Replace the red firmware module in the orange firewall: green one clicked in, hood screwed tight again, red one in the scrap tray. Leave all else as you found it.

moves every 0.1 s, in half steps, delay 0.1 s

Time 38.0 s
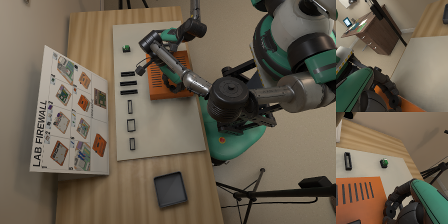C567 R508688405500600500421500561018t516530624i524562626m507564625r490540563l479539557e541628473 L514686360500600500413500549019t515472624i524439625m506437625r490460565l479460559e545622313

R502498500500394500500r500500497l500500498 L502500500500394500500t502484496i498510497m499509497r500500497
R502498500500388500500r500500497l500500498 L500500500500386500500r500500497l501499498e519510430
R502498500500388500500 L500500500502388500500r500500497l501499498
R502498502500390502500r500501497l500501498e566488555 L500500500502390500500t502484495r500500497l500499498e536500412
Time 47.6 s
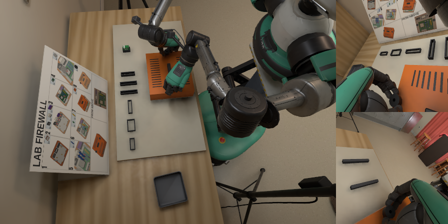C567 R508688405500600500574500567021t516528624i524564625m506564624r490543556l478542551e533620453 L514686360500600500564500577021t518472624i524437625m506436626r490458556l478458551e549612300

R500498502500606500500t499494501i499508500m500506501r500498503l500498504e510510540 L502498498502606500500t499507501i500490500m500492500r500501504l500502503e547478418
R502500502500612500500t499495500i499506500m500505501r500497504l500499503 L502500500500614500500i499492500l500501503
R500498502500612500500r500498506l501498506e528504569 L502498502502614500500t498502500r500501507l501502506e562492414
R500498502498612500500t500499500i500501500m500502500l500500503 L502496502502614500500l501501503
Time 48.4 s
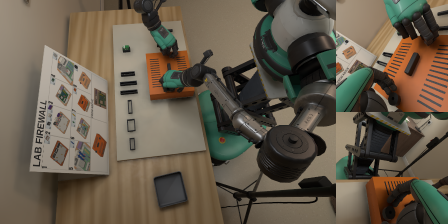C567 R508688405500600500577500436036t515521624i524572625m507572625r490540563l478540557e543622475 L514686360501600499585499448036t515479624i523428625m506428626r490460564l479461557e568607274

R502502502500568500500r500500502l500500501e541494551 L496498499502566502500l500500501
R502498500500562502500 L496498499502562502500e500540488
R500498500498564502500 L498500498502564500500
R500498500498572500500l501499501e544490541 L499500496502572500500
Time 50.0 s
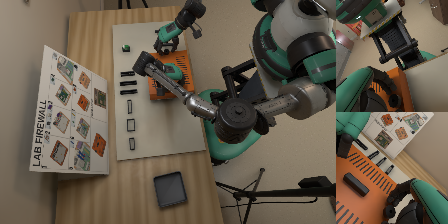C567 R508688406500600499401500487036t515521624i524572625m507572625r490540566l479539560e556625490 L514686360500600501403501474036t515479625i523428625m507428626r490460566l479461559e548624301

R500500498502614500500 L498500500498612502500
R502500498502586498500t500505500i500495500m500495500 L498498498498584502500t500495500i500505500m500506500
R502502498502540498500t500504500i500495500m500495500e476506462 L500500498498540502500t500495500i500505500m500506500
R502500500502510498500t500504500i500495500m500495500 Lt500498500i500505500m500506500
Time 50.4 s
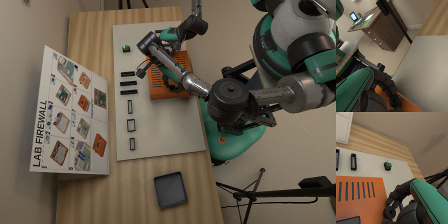C567 R508688405499600499419500559026t515526624i524567625m506567625r490540566l479539560e542628474 L514686360501600501411500546026t515474625i523432625m507434626r490460566l479461559e545623313

Rt500504500i500495500m500498500 Lt500501500i500505500m500506500
Rt499504500i500494500m500501500 Li500505500m500501499
Rt500503499i500498499m500497499 Li500505500
R500500500500496500500t500508497i499495498m499493498r500500498l500500498 L498500500500496500500t500496499i500501499m499504498
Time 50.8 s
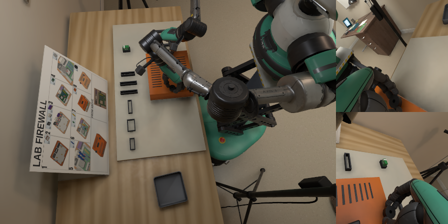C567 R508688405500600500422500562020t516530625i524563626m507566626r490540566l479539560e541628473 L514686360500600500414500550021t515474625i524438626m507438626r490460566l479461559e545622313

R500500500500468500500t501514495i498493497m499490496r500500497 L498500500500468500500t500490498i499503499m499507498r500500499l500499499e501498492
R502500500500426500500t501510497i499494498m500493497l501500497 L500500500500426502500t501486497i499505498m499509497r500500497l501500497
R502498500502396500500m500494498r500500497e562484583 L500498500500396502500t502485496i499508498m500510497l501500497e512510449
R502498500502388500500t500512497i499494498m500494498r500500497l501501497 L500500500500386500500t502484496i499509497m500511496r500500497l501500497
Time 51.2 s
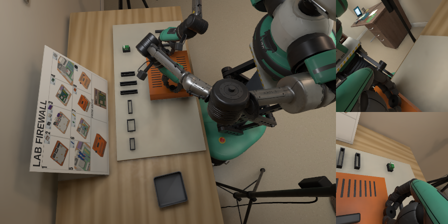C567 R508688405500600500408500540017t516531624i524562625m506564625r490540563l479539557e545627479 L514686360500600500404500527018t514472624i524439625m506438626r490460565l479461558e545623311

R502498500500388500500t499513496i499493498m500493498r500500497 L500500500500388500500t502484495r500500497l500500497e526506421
R502500500500390500500t499515495m500492497r500500497l500500498 L500500498502390500500m499512495r500500497
R502500502498396500500i499492498r500500497l500500498e552484541 L498500498502396500500r500500497l500500498e540496413
R500500502498408500500l500500498 L498500498502406500500r500500497l500499498
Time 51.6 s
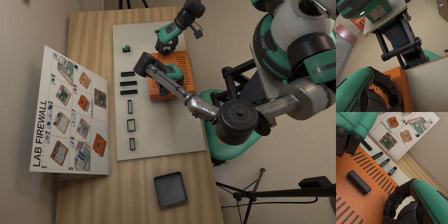C567 R508688405501600501408501461017t516531624i524562625m506564625r491540560l479540554e559625494 L514686360499600499414499449017t515471624i524440625m506438626r490460561l479461554e550624295

R500500502498416502500r500501498l500501498 L498500498502414500500
R498500502498420500500 L499500496502418500500e542486440
R498500500500422500500 L499500496500418500500i498508497r500499498l500499499
R498500500500420500500r499501499l500501499 L499498496500418500500
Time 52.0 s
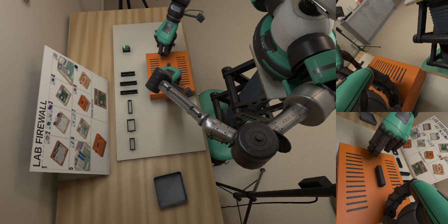C567 R508688406500600501450501414016t516531624i524561625m506564625r491541557l479541552e563622496 L514686360500600500462500408017t515471624i524439625m505438626r490460558l479460552e559623281

R498500500500418500500e466502474 L499498496502418500500e541468458
R498500500500418498500 L499498496502418502500i498509497r499499499l500499499e532446475
R498500500500422498500r500502499 L501498496500420502500
R498500498500428498500 L500498498500428500500
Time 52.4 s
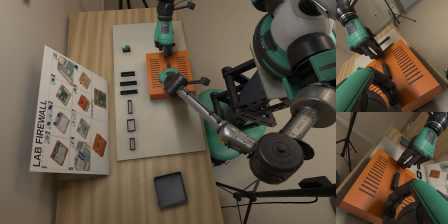C567 R508688406499600501506501400017t516531624i524561625m506564625r490541556l478542551e557623491 L514686360500600500520500402017t516470624i524439625m505438626r490459556l478459551e567615273

R500500498500434498500 L500498498500434500500t500485496r500498500e510452504
R500500498500436498500 L503498496500438500500
R500500498502432500500e459500451 L505498497500434500500
R500500498502428500500 L504498499500428500500
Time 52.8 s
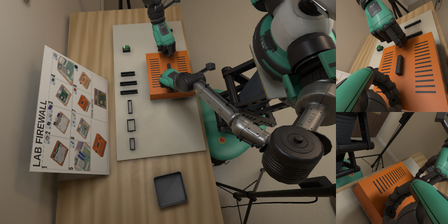C567 R508688406500600499553500415016t517531624i524561625m506564625r490543556l478542551e548625483 L514686360500600500565500424017t516470624i524439625m505439626r490457556l478458551e569605274

R500500498502424500500 L502500498500424500500
R500500498502412498500e458500431 L502500498498412500500
R500500498502398498500 L502500498498398500500
R500500498502390500500e464492421 L502500498498390500500e442504572
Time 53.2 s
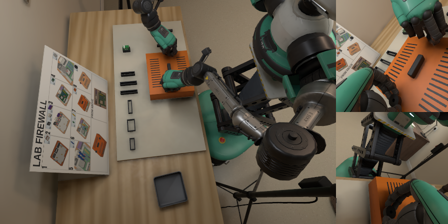C567 R508687406499600499591500458016t516531624i524561625m506564625r490543556l478542551e540625471 L513686360500600500596500471016t516470624i524439625m505438626r490457556l478458551e565606277

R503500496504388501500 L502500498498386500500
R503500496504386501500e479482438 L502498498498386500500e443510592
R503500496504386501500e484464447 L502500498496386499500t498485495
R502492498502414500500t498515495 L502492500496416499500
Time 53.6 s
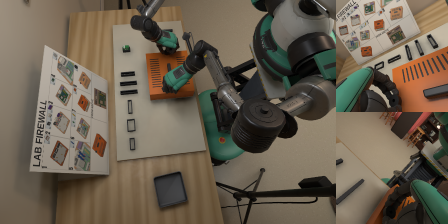C567 R508687406500600499593501537017t516531624i524561625m506563625r490543556l478542551e534623457 L513686360500600501587499550016t516471624i524439625m505439626r490457556l478458551e554608293

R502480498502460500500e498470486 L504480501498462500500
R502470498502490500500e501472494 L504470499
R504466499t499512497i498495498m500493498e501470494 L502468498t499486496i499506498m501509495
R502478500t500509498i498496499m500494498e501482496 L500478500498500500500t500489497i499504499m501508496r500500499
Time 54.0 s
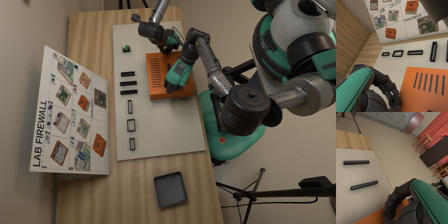C567 R508684405500600499572501569017t515531624i524561625m506564625r490543556l478542551e533616453 L514682360500600501562500578016t514471624i524441625m505440626r490457556l478458551e550609300

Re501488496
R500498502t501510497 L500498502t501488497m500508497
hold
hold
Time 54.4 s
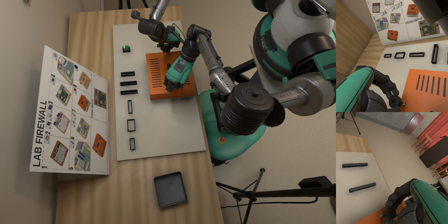C567 R508681405500600500572500569017t514530624i523561625m507564626r490543556l478542551e534613453 L514680360500600500562500578017t514472624i524440625m507439625r490457556l478458551e550608300

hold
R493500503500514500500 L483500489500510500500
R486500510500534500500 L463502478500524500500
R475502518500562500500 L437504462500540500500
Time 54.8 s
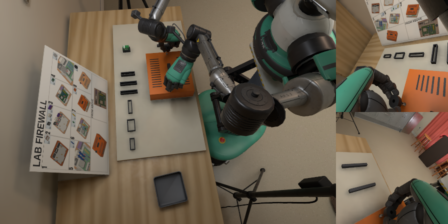C567 R508681406500600500575500566017t514530624i523561625m507564626r490543556l478542551e534613453 L513680359500600500564500577017t514472624i524440625m507439626r490457556l478458551e551608300

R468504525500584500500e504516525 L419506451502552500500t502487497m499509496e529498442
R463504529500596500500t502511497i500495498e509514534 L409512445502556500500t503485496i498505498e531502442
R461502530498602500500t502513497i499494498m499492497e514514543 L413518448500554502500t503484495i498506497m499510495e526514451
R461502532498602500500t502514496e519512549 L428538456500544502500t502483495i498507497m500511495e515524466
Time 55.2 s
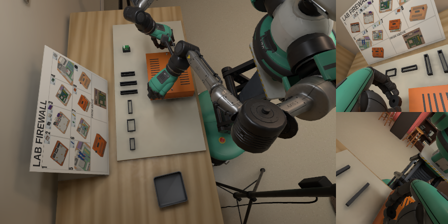C567 R501682410500600501599500516017t514530624i523561625m507564626r490543556l478542551e535617458 L497682350501600500586499551017t515472624i524440625m506440625r490457556l478458551e556608289

R461502532498602502500t501515495i499493497m499491496e522508556 L447560465500530502500t501483495i499507498e505532483
R463504533500602502500e529508561 L465578476500516502500e492540497
R461502530500602502500e535504564 L480580487502506502500e489542506
R463506531498598502500e539502563 L493564495e491532507
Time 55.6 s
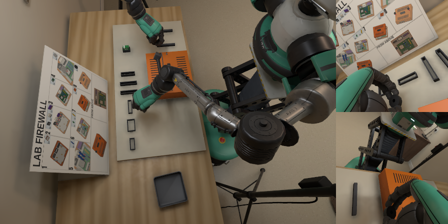C567 R493683417500600501582500443016t515531624i524561625m506564625r490543556l478542551e539619469 L484693342501600499596500529017t516471624i524440625m506440625r490457556l478458551e557614285

R465514529498590502500e539504559 L498540498t500488497i499506498m500508497
R470534526498570502500e528510541 L500518500t500496499i499502499m500503499
R475556520498550502500 L500506500500498500500t500501500i500499500m500499500
R482574513500526502500 Lt500501500i500498500
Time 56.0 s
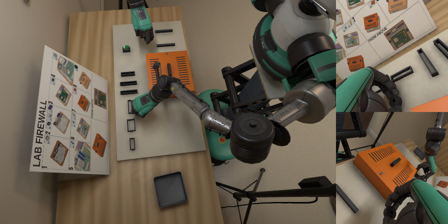C567 R485687423500600500532500405016t515531624i524560624m506564625r490543556l478542551e546620480 L483702342500600500596500529017t516472624i524440625m506440625r490457556l478458551e555619286

R486580510 Lt500501500i500498500m500498500
R493562503500500502500 Lt500502500i500498500m500497500
R498538502t501511497i499495499m500494498 Lt500505500i500493500m500492500r500501501l500501501
R500516500t500504499i500498499m500498499 Lt500508500i500490501m500489500r500501502
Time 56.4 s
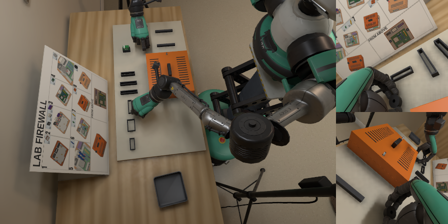C567 R482702426500600500520500402016t515531624i524560624m506564625r490543556l478542551e545627479 L483703342500600500596500529022t515474624i524437625m506437625r490457556l478458551e555619287

Rt500499500i500501500m500501500 Lt500505500i500492500m500492500r500502506l500501504
R500500500500498500500t500499500i500501500m500501500 Lt500501500r500501504l501501504
Rt500498500i500502500m500502500 Lr500501507l501501506
Rt500498500i500502500m500502500 Lr500501505
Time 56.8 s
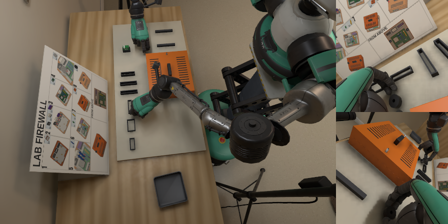C567 R482704426500600500521500402020t515529624i524562625m506565625r490543556l478542551e545628478 L483702342500600500596500529038t515480624i524428625m506427625r490459560l478460554e555619287

Rt500494500i500507500m500506500r500499501l500499501 Lr500501503l500501504
Rt500493500i500509500m500506500r500499502l501498503 Lr500500502l500500502
Rr500498506l500498505
Rr500499504
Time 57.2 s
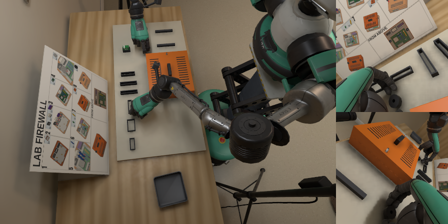C567 R482704426500600500521500402031t515524624i524568625m506570625r490542557l478540552e545628478 L483703342500600500596500529037t515479624i524428625m506427625r490460565l478461559e555619287

R500490500m501501500 L502484500
R500474500i500501501r500498503l501500502e502480502 L504454503500504500500
R504456501r500498503 L510428514500516500500
R508446501r500499503 L519414531500536500500
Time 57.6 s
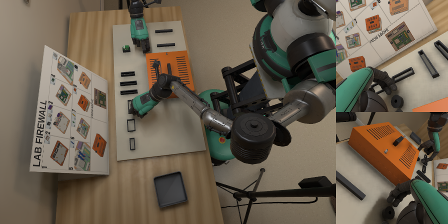C567 R482702426500600500521500402037t515521624i524572625m506572625r490540562l478539556e545626479 L483699342500600500596500528037t515479624i524427625m506427625r490459566l478461560e556617286

R516450502502502500500r500500502l500500502 L531424547500556500500t500506500i499494500m500494500e524464475
R524458504500506500500 L539444559502572500500t500511500i499488500m500489500e524468477
R532470503500506500500r500501501l500500502 L548466568502584498500t500516500i500484500m500484500
R538476504500506500500r500501501 L553482575500594500500t500514500i500487500m500487500
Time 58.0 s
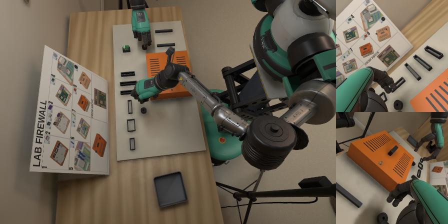C567 R485691426500600500519500402037t515521624i524573626m507573625r490539565l479539559e549621483 L489683351500600500600500491048t515484624i524422625m506421626r490459566l478461560e561610281

R540476504500506500500 L554492579502598500500
R538478506500506498500 L554498579502598498500i500497500
R536480506500506498500 L552496579502596500500
R534482505500506500500 L551498577502596500500
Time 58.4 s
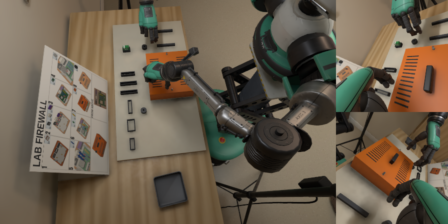C567 R493686427499600500515500401037t515521624i524573626m507573625r490540566l479539560e556619490 L501681367500600499570499429074t515498624i524409625m506409626r490459566l478461560e561610280

R526486504500504500500 L546498568502584498500e471540532
R512492500 L535498550502560498500
Re502492500 L521500532502536498500
L510502514500516498500
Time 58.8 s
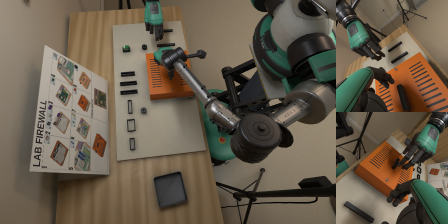C567 R498684428499600500512500401037t515521624i524573626m507573625r490540566l479539560e560619494 L510680381499600500519500402075t515499624i524409625m506409626r490459566l478461560e556617286

hold
R502500500 L500500498500500500500
hold
hold
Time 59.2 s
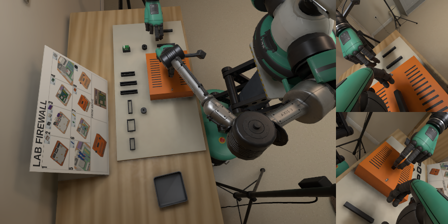C567 R498684428500600500512500401037t515521624i524573626m507573625r490540566l479539560e560618494 L511680383500600500511500401075t515499624i524409625m506409626r490459566l478461560e555619287

Li500499500
Lt500503500i498496500m499510498
Lt500508500i495491500m498531485
Lt500511499i493488499m499545462
Lt500510498i494491498m501533456
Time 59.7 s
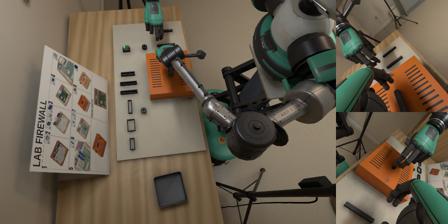C567 R498684428500600500512500401037t515521624i524573626m507573625r490540566l479539560e560618494 L511680382500600500512500401074t515502625i522403625m505423621r490459566l478461560e555619287

Lm501515470
hold
Lt500501500m501501494
hold
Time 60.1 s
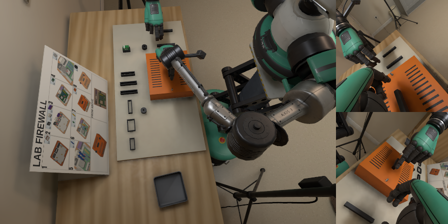C567 R498684428500600500512500401037t515521624i524573626m507573625r490540566l479539560e560618494 L511680382500600500512500401069t515512623i516398625m506456579r490459566l478461560e555619287

Lm500500497
hold
Rt515507501i500510500m500505501r500500501
Rt539525494i501533496m500522503r499500517l500499506
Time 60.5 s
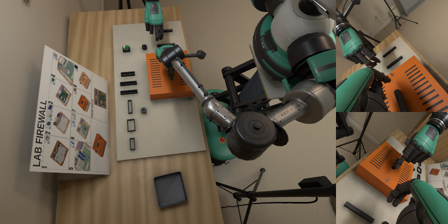C567 R498684428500600500512500401037t516521624i524573626m507573625r490540566l479539560e560618494 L511680382500600500512500401069t515512623i516399625m506456575r490459566l478461560e555619287

Rt550545478i502552486m499556495r496527548l497508529
Rt536560462i502555474m498569479r493579546l487542543
Rt502561455i501537476m498552475r493597515l478576522
Rt487540470i500517486r496575483l482569499
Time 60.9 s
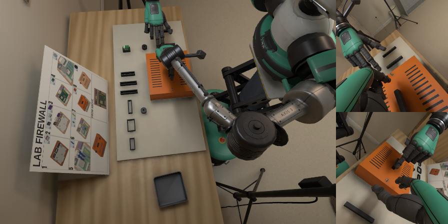C567 R498684428500600500512500401046t573574596i526633608m505638616r485591622l470562601e560618494 L511680382500600500512500401069t515512623i516399625m506456575r490459566l478461560e555619287

Rt488517487i500503497m499504496r500524488l492535488
Rt495501501i496488511m499491508r500504497l499509493
Rt498487509i491460526m499452521r501478513l501496503
Rt490473513i491429526m500410502r504429509l507466512
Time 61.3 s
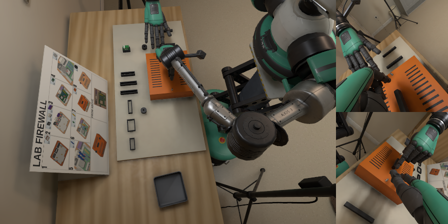C567 R498684428500600500512500401023t558600577i524634607m504643611r483636606l458615592e560618494 L511680382500600500512500401069t515512623i516399625m506456575r490459566l478461560e555619287

Rt479461508i496422512m502412467r507408474l516431495
Rt469456498i499450501m503446453r506433452l517433466
Rt477469493r503475454l505461460
Ri500495499l504491473
